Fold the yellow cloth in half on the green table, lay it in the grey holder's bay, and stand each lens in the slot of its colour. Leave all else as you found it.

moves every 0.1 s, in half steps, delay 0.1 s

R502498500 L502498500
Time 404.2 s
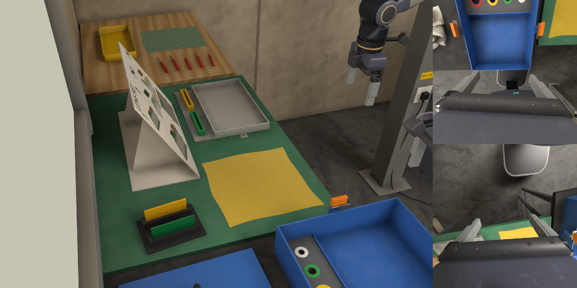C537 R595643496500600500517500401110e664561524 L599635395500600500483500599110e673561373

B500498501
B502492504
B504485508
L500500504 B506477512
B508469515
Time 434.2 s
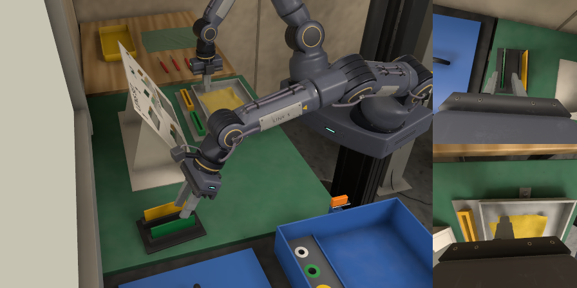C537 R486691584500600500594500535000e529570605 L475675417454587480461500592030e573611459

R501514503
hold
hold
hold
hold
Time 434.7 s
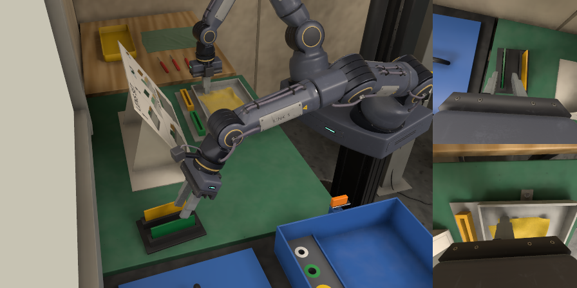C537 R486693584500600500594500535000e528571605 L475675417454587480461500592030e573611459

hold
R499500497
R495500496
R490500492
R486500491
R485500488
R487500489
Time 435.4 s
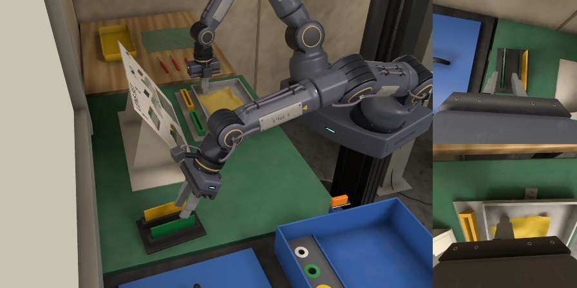C537 R484693582500600500594500535000e526572604 L475675417454587480461500592030e573611459

R489500488
R491500488
hold
hold
hold
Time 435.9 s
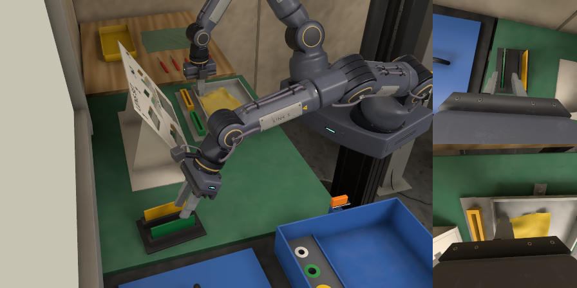C537 R481693580500600500594500535000e525572602 L475675417454587480461500592030e573611459

R502492501
R502482501
R504468501
R508456503500500500510
R516450510
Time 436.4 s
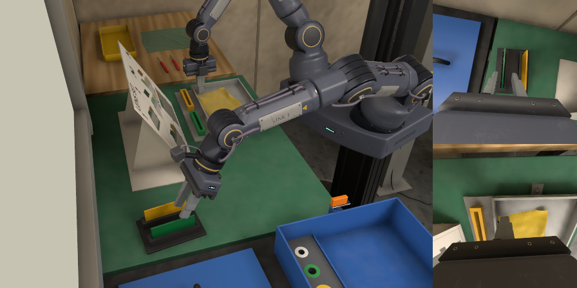C537 R481687580500600500594500535000e529570604 L475675417454587480461500592030e573611459

R528448518500502500535
R546450531
R561452543500504500540
R571452551500504500533
R577452553500504500540
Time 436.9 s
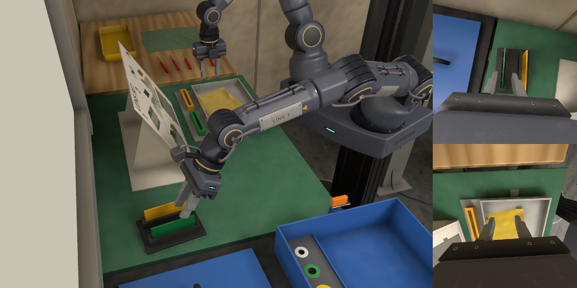C537 R494674589500600500595500532057e548563612 L475675417454587480461500592030e573611459

R575454552500506500530
R573458551501506498532
R563464544
R549470534501502498509
R536478525
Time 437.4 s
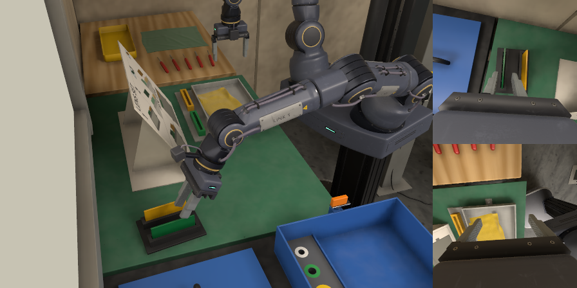C537 R511664601500600500596500529110e573560619 L475675417454587480461500592030e573611459

R524486517500502500500
hold
hold
R502498501
hold
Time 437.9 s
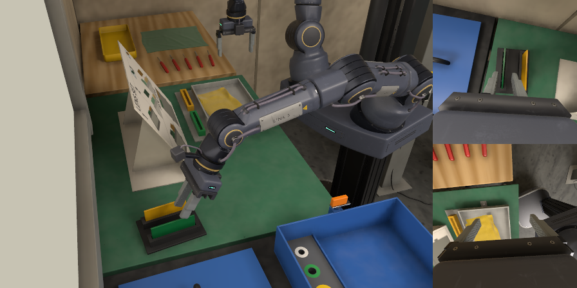C537 R514662603500600500596500528110e578561620 L475675417454587480461500592030e573611459

L502500501
L496510494
L491524490500498500500
L491536490
L494538494
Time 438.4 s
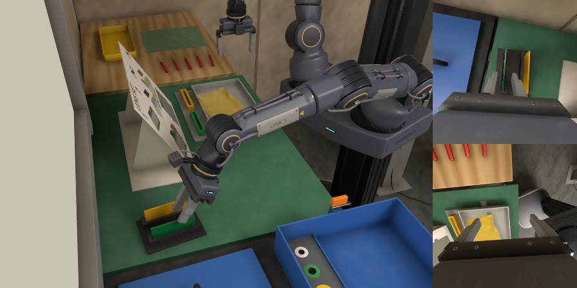C537 R514662603500600500596500528110e578561620 L473680415454587480460500592030e571617459

L497532497
L501520498500500500470
L503512499
hold
hold
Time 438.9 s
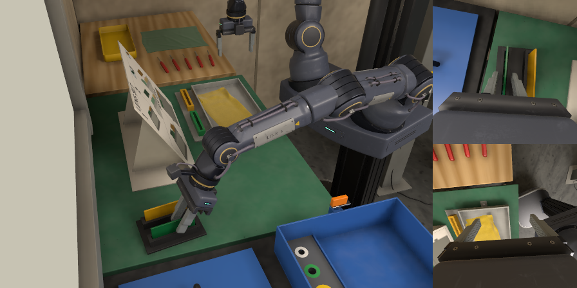C537 R514662603500600500596500528110e578561620 L472685414455587480460500592030e569621459

hold
hold
hold
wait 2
L502492501
L502482501
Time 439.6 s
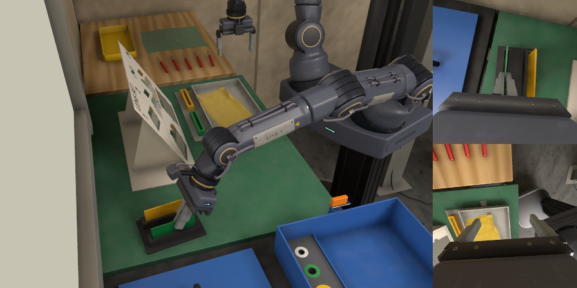C537 R514662603500600500596500528110e578561620 L472685414455587480460500592003e569621459

L502462501
L502448501
L509440510499504502500
L518442521499510502500
L534456542499522502500
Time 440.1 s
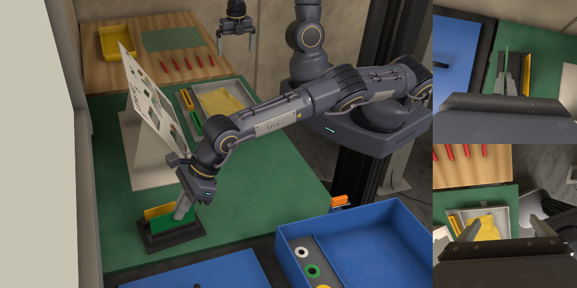C537 R514662603500600500596500528110e578561620 L473674416454586481462500592003e573612459

L548478562502530501500
L561490574502536501500e576432472
L565494580501540503500
L563496580501540503500
L562498581502540501500
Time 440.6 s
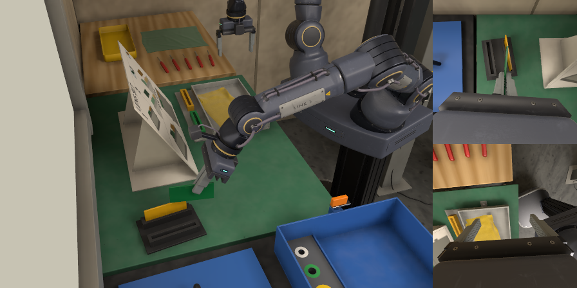C537 R514662603500600500596500528110e578561620 L487670433448586495491500600003e591594453

L562498581500540500500
L562496581499540502500
L555496583501540503500
L546498586501540503500
L531500587502540501500
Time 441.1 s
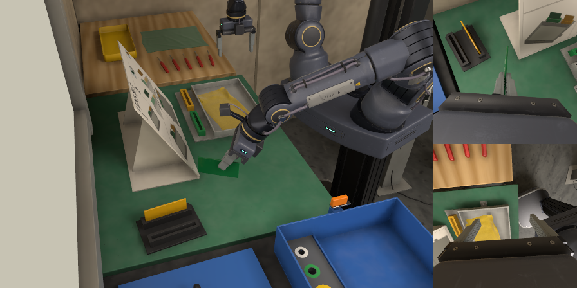C537 R514662603500600500596500528110e577561620 L502669455449585514527500596003e605588450

L517502591502540501500
L501504594502540501500
L488504595501538503500
L474506599501540503500
L463506599502540501500
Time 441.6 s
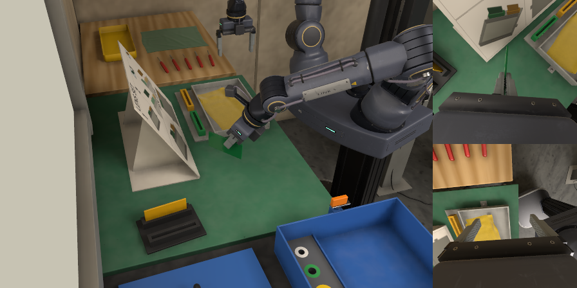C537 R514662603500600500596500528110e577561620 L503670479456584532559500581003e599593450

L456506601504540501500
L453508602503538503500e423552520
L453508598501538503500e422552530
L452506600501538503500e418552541
L452506600501538503500
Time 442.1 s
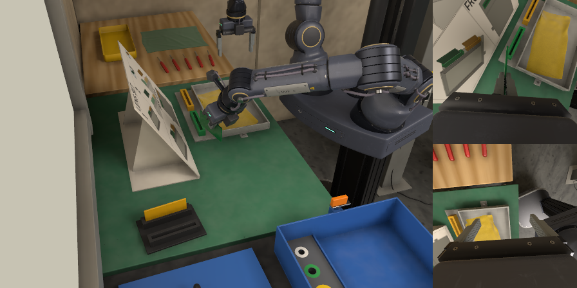C537 R514662603500600500596500528110e578561620 L490672505470583547584499554003e578605457

L455508599501538503500
L468512580502532501500
L481516561502522501500
L497518533501512503500
L506516513
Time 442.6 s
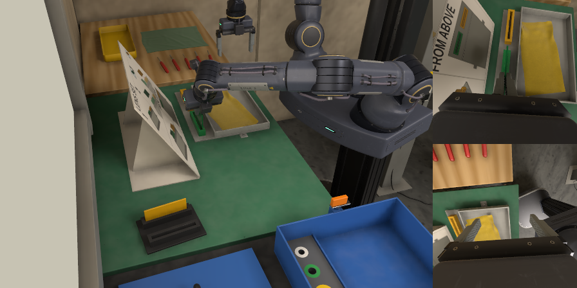C537 R513662603500600500596500528110e578561620 L481676526484582555596499529003e564616469

L508510501
L504504499
hold
hold
hold
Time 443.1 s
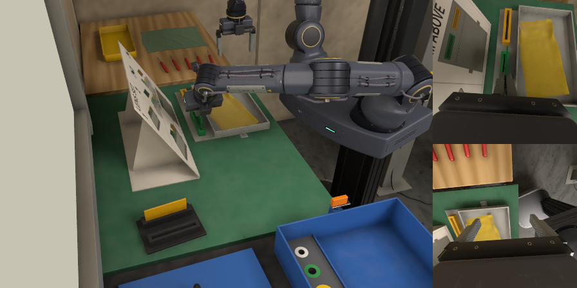C537 R514662603500600500596500528110e578561620 L482678527484582555596500528003e564616469

L502498501
L501498503
L498498506
L497498508
L497500508498498499500
L500502506
L501504503500500500500
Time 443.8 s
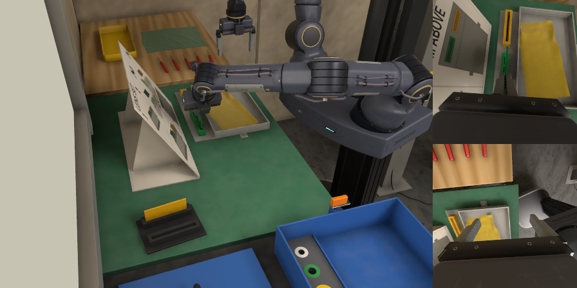C537 R513662603500600500596500528110e578561620 L480679529484582554596500529003e563616471

L502506501
L503506497
L505504493
L505502491
L505500491498500499500
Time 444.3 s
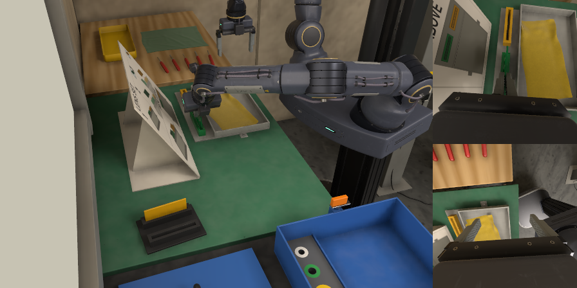C537 R514662603500600500596500528110e578561620 L481681528484582554596500529003e563617470

L505500493496500499500
L504504495492500497500
L504506495491500497500
L501508496489500496500
L501508496
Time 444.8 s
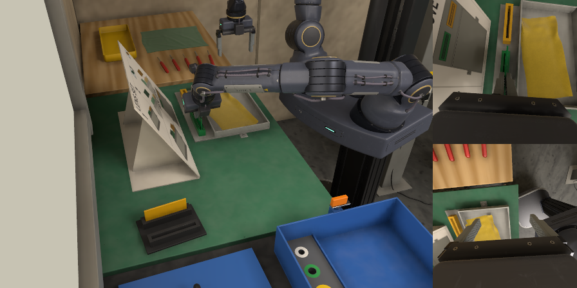C537 R514662603500600500596500528110e578561620 L481681528485584551596499528003e562616473

L501510496494498500500
L503510499
L503508499496500499500
L503508499
L503508499
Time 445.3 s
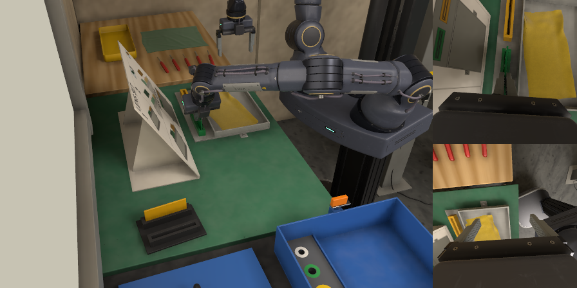C537 R514662603500600500596500528110e578561620 L481684529486587548596499529003e561617474

hold
L503502497
hold
hold
L503498499
hold
hold
hold
L503498499500500500525
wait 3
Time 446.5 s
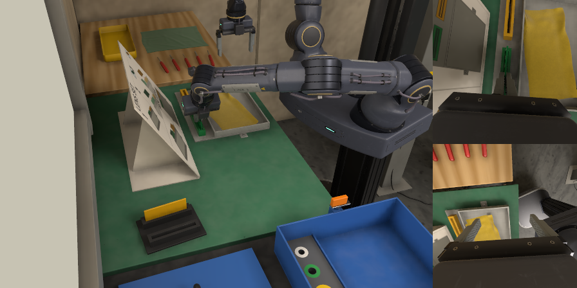C537 R514662603500600500596500528110e578561620 L480685529486587548596499529003e561617474

hold
hold
L502496501
L502488501
L503476497
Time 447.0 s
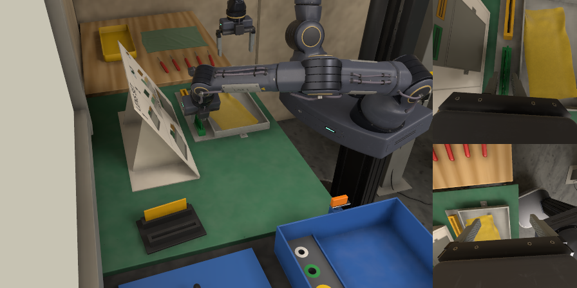C537 R514662603500600500596500528110e578561620 L480685528486587548596499529028e561617474

L505460491499496502500
L508454477499490502500
L514464450500480500500
L518478426502472501500
L519486409501466503500
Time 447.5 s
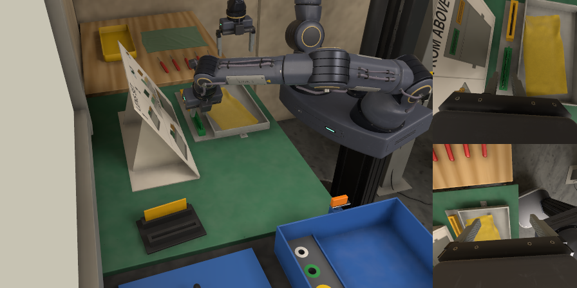C537 R514662603500600500596500528110e578561620 L482676521481587546592500539028e568609468

L521488405501462503500
L521488404502462501500
L523488404504462501500
L522488402501462503500
L521490404501462503500
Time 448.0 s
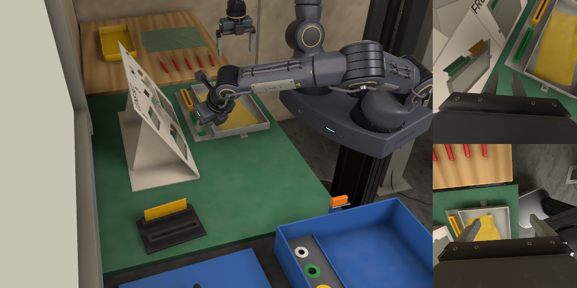C537 R514662603500600500596500528110e578561620 L487673496465585538573500568028e583600456

L517490409502462501500
L513492409502462501500
L505492413500462500500
L498494415500462500500
L489496422500462500500e505498498
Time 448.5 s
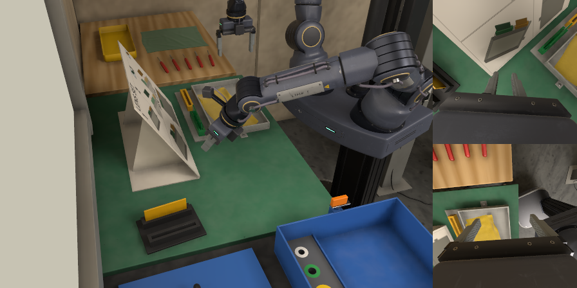C537 R514662603500600500596500528110e578561620 L490671472453585524546500589028e591595453

L482500426500460500500
L473502431500462500500
L468502434500462500500
L466504439499462497500
L463504442499462497500
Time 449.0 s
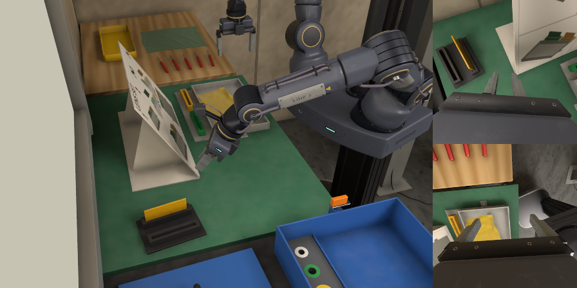C537 R514662603500600500596500528110e578561620 L483672452448585507512499599028e586596456

L461504442499462497500
L464504441498462499500
L464504441498462499500
L465504443500462500500
L470504451501468498500
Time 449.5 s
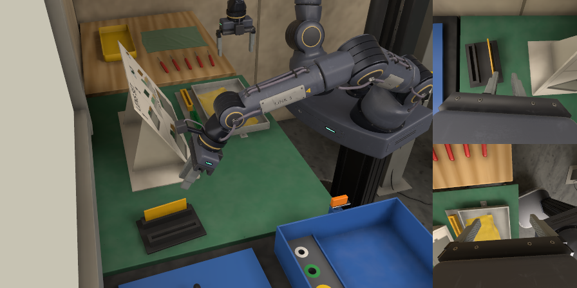C537 R514662603500600500596500528110e578561620 L473674437451586489477500597028e574604462

L478502460499474497500
L486500474498482499500
L493500485499490502500
hold
hold
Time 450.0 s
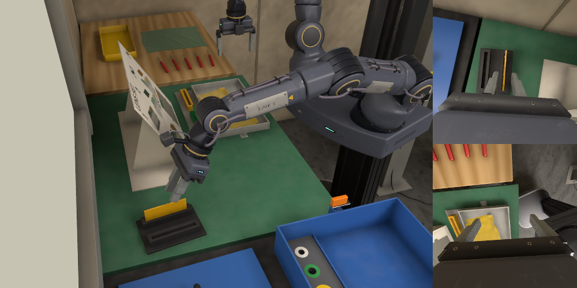C537 R514662603500600500596500528110e578561620 L468675429454587480460500592028e568611465

L502500501
hold
hold
hold
L500512500
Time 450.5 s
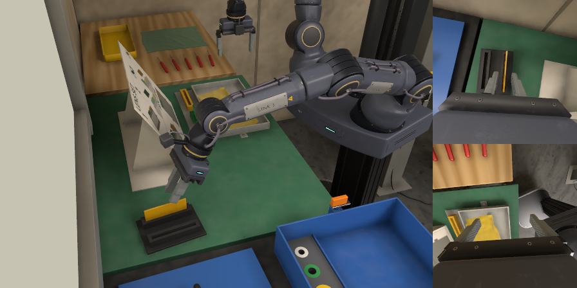C537 R514662603500600500596500528110e578561620 L468675429454587480460500592028e568611465

L496528501498500499500
L496540499
L498538499500500500500
L501530498
L500518500500500500472
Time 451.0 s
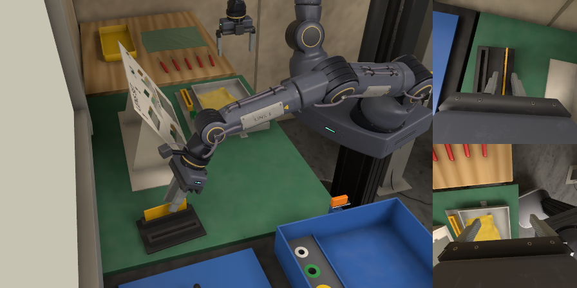C537 R514662603500600500596500528110e578561620 L467684428454587480460500592028e566616465

L502510501
hold
L504500499
hold
hold
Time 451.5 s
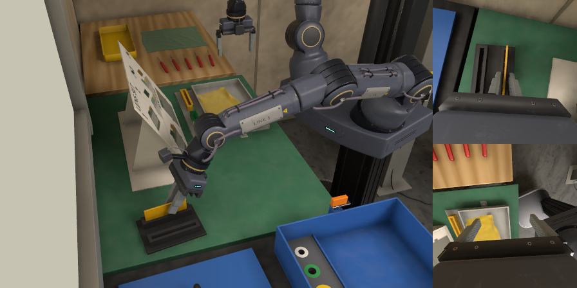C537 R514662603500600500596500528110e578561620 L467686428455587480460501592004e566617465

hold
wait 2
L502490501
L501480498
L501462498
L504448501
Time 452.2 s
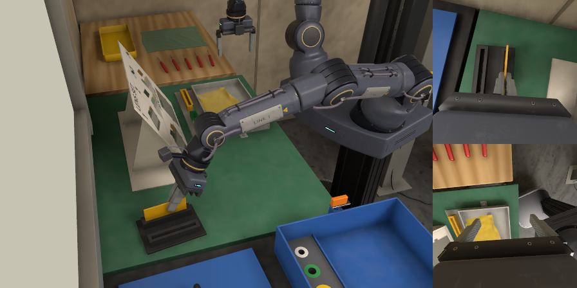C537 R514662603500600500596500528110e578561620 L466683428455587480460501592003e566616466

L510438508501504503500
L520440516501510503500
L539460529500522500500
L559478542500532500500
L569492550501538503500
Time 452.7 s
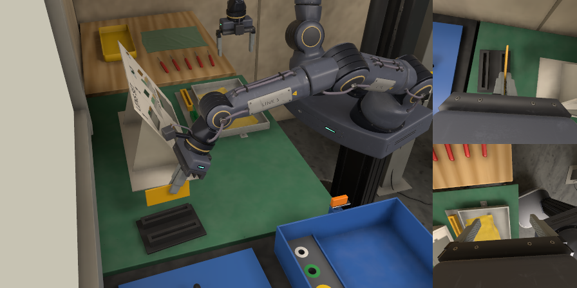C537 R514662603500600500596500528110e578561620 L472670433452586485471500596003e576601462

L572494553501538503500
L574496556501540503500
L575496558499540502500e574472465
L575496558500540500500e570480465
L569496556502540501500e561486471
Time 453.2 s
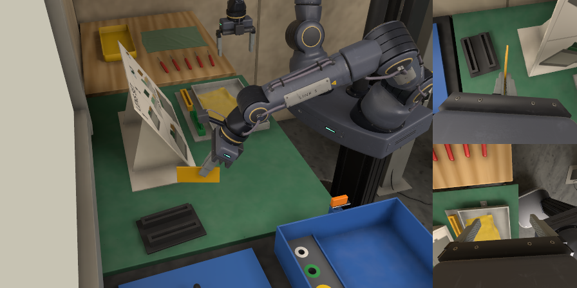C537 R514662603500600500596500528110e578561620 L491669447448585503506501600003e596590454

L562498560502540501500
L553498567502538501500
L537496575501536503500
L521498578501534503500
L506500585502532501500
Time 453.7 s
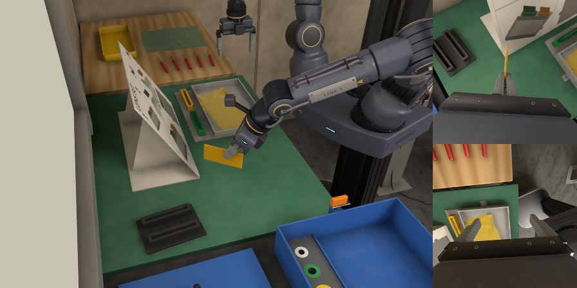C537 R514662603500600500596500528110e577561620 L504669464450584521539500592003e605588450

L495500594502530501500
L479498601502528501500
L470498604502526501500
L461498609502526501500
L459500609499524502500
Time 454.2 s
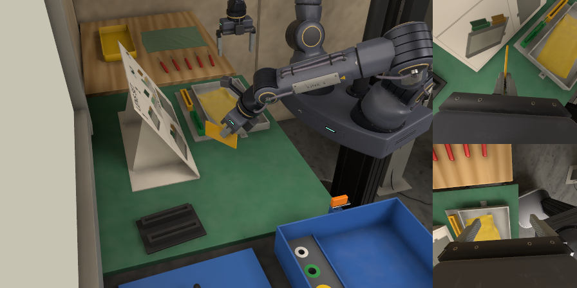C537 R514662603500600500596500528110e577561620 L499669490458584535562499578003e593591454

L460500607501524503500
L459498609501524503500
L460498607501526503500
L461498609501526503500
L460498607502524501500
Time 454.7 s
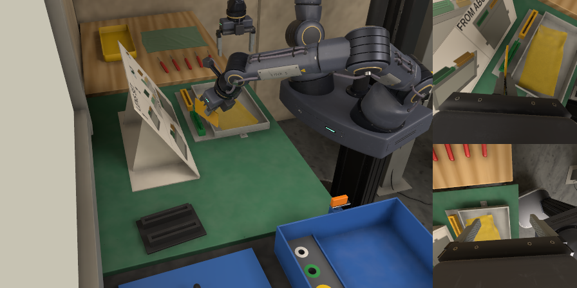C537 R514662603500600500596500528110e578561620 L488669519466583544579500562003e575598466

L459498609502524501500e432544561
L461498605501524503500
L462500607501526503500
L463498604501524503500
L464500602501524503500
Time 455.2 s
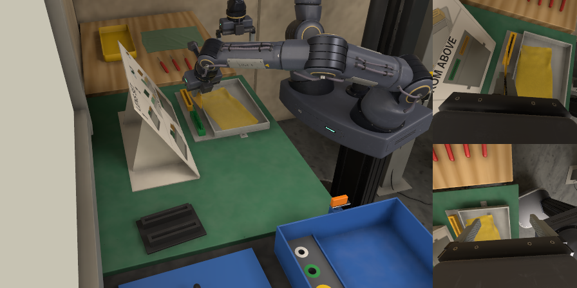C537 R513662603500600500596500528110e578561620 L477669548477582552591499542003e558610486

L470506585501520503500
L475516570502516501500
L484526539502508501500
L494534517
L501528503499500502500
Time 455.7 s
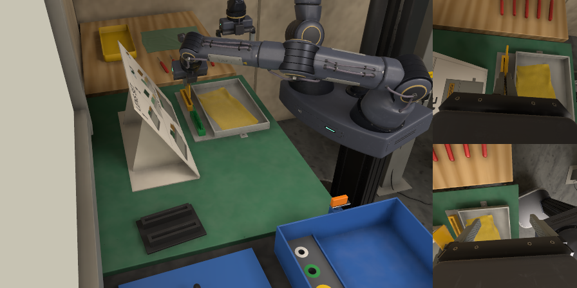C537 R513662603500600500596500528110e578561620 L470674566484582555596499528003e551621503

L504522501
L503510499
L503504499
hold
hold
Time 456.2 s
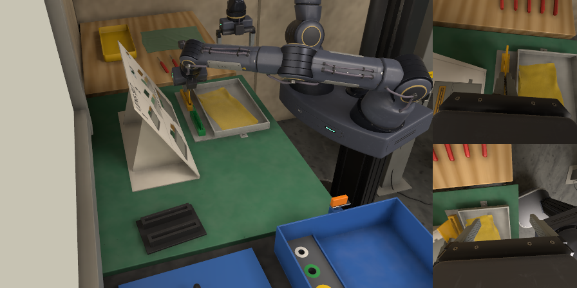C537 R514662603500600500596500528110e578561620 L469678566484582555596500528003e551623503

hold
L502498501
L501502503
L503506503
L504508501
L503506497
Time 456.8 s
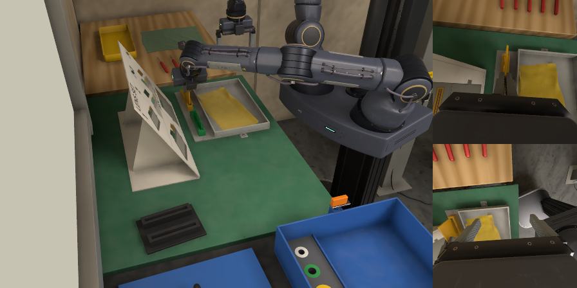C537 R514662603500600500596500528110e578561620 L469680566484582555596500528003e551623503

L504504495
L505502491
L506502489
L505502493498500499500
L504502495492500497500
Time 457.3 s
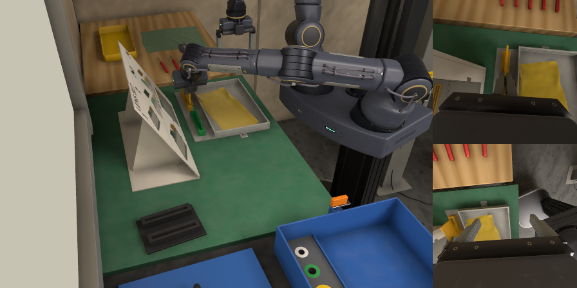C537 R514662603500600500596500528110e578561620 L470681565484582555596500528003e551623502

L503504497488500498500
L503506497488500498500
L503508499491500497500
L501510498
L501510498
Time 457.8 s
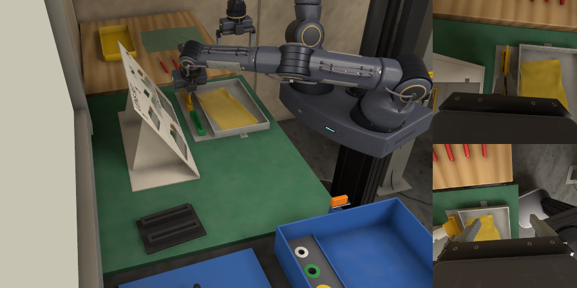C537 R514662603500600500596500528110e578561620 L469683566486586549596500528003e550625507

L503510499497500501500
L503508499
L503506499498500499500
L503504499
hold
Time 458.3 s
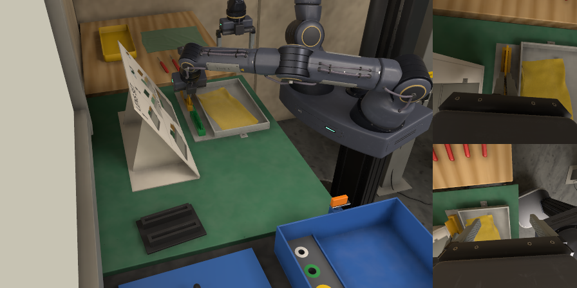C537 R514662603500600500596500528110e578561620 L469685566486587548596500528003e550626508

L503500499
hold
hold
L503500499500500500525
hold
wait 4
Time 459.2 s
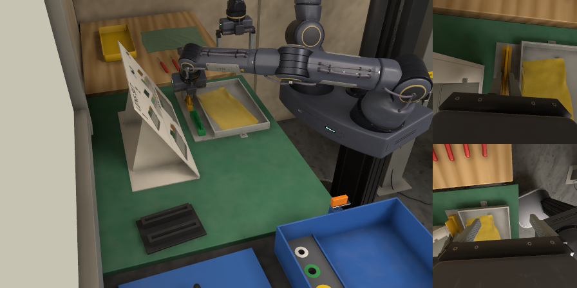C537 R513662603500600500596500528110e577561620 L469686566486587548596500528028e550626509

hold
hold
L504492501
L504482501
L507468498499500502503
L513454494
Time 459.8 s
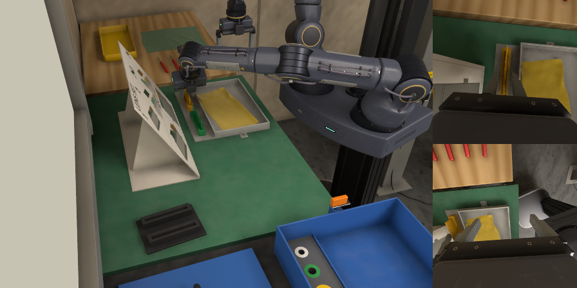C537 R513662603500600500596500528110e578561620 L470683566486587548596500528028e550624508

L529444483500500500522
L556446469e527438423
L577450457500500500527e541428402
L589452451e553422404
L593454452500500500528
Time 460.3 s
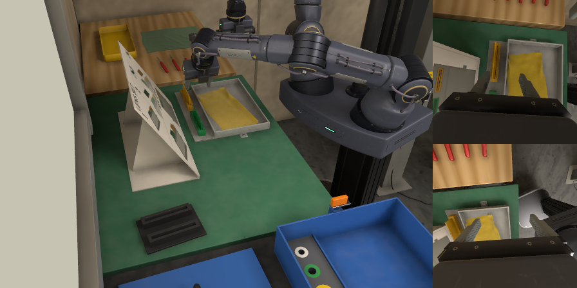C537 R514662603500600500596500528110e578561620 L484669557485587548596501528070e559606489

L594454450
L586458456501500498521
L573462460
L555472471501502498505
L536482481
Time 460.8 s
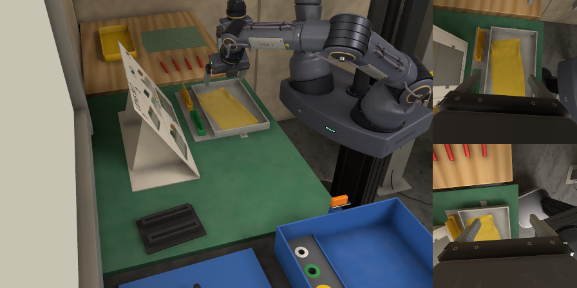C537 R514662603500600500596500528110e577561620 L504659546485587548596500529110e575592473

L522490491
hold
hold
hold
hold
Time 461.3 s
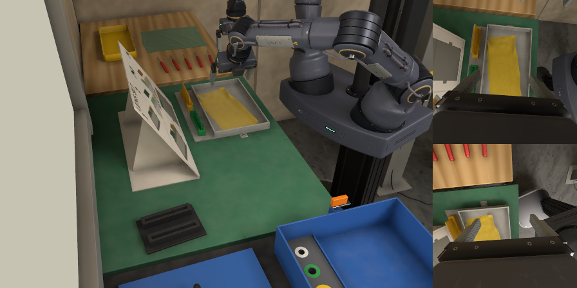C537 R513662603500600500596500528110e577561620 L507658545486587548596500528110e577590472

hold
hold
hold
hold
hold
